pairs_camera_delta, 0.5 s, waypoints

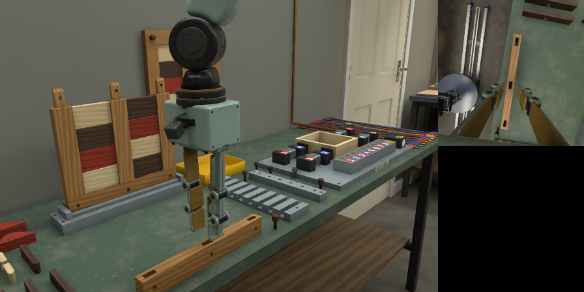R -25 150 717, 3 96 28, -71 -18 68, 40. Base. Camera 412, -3 -96 -28

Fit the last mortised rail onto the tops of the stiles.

position x=+2 y=+36 z=+9 | base forward=+0 left=+0 turn_left=+0.0
